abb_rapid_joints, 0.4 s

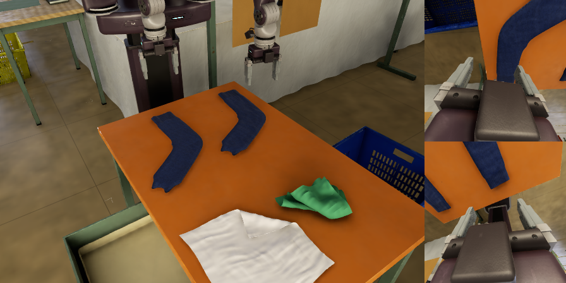R joints -26 18 36 107 0 19 26, 345 -46 973, 0 0 -100, 0 -100 0, 94. L joints 16 40 22 98 0 20 -16, 428 295 924, 0 0 -100, 0 -100 0, 94. Torso joints 803. Base. Camera 1386 -192 1481, -75 23 -62, 32 95 -3
T_ROB_R: MoveAbsJ [-26.3,18.2,36.0,107.1,-0.1,18.8,26.3], vmax, fine, tool0;
T_ROB_R: g_MoveTo 94.0;
T_ROB_L: MoveAbsJ [15.8,40.2,22.1,98.0,0.0,19.8,-15.9], vmax, fine, tool0;
T_ROB_L: g_MoveTo 94.0;
Set_torso [802.8];
Set_base [0.0,0.0,0.0];

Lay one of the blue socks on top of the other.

T_ROB_R: MoveAbsJ [-26.4,18.3,35.9,107.0,-0.2,18.8,26.6], vmax, fine, tool0;
T_ROB_L: MoveAbsJ [16.0,40.2,22.0,98.0,0.2,19.8,-16.2], vmax, fine, tool0;
Set_base [35.2,-34.9,9.5];
